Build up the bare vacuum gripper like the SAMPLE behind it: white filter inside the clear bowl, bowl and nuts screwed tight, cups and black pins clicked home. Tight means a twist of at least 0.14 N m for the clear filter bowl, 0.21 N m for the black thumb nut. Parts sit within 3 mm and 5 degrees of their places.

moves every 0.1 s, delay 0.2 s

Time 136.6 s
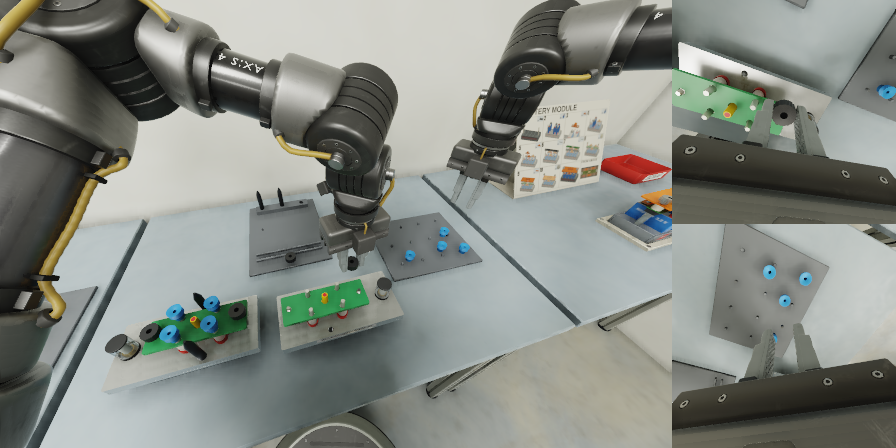C543 R573580354500600500577500436024e605499301 L510592315500600501589500545026e451503315 E501543

L503513494499496500500e505508504
hold
hold
hold
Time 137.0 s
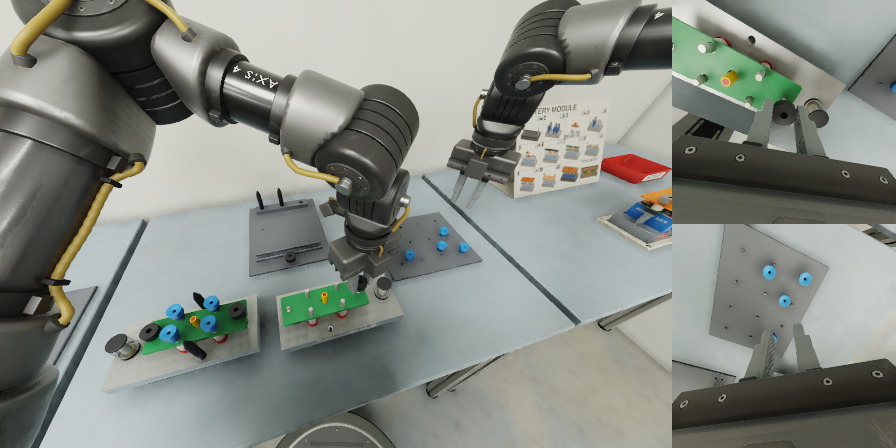C543 R573580354500600500577500436024e605499301 L512596310500600500586500552026e454505315 E501543

hold
hold
L499504501
L499507500
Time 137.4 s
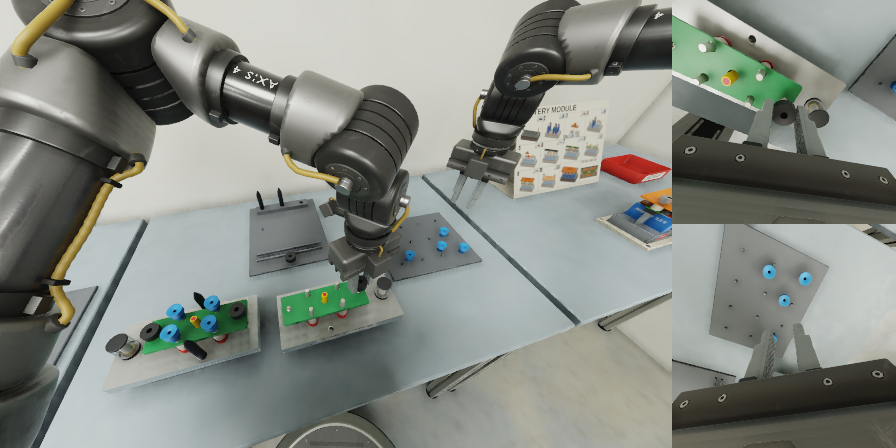C543 R573580354500600500577500436024e605499301 L512596310500600500586500552026e454506316 E501543

L499508500
L500507500
L500505500
hold
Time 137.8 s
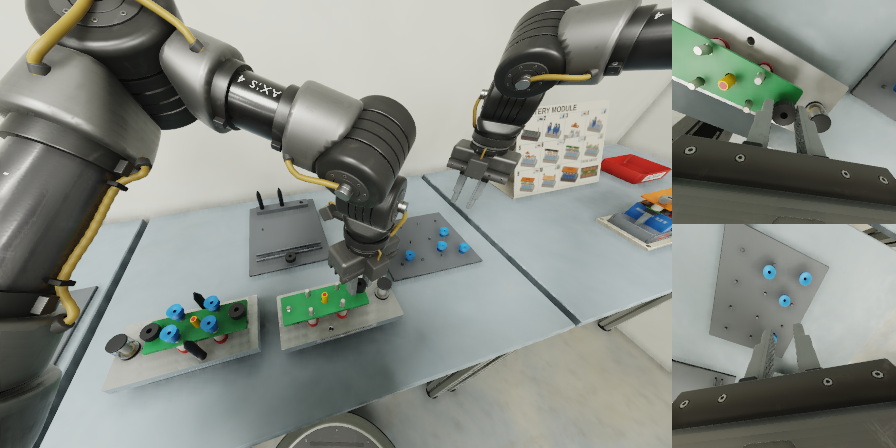C543 R573580354500600500577500436024e605499301 L512599310500600500586500552026e454508317 E501543

hold
L500500500500522500500
L500500500500544500500
L500500500500553500500
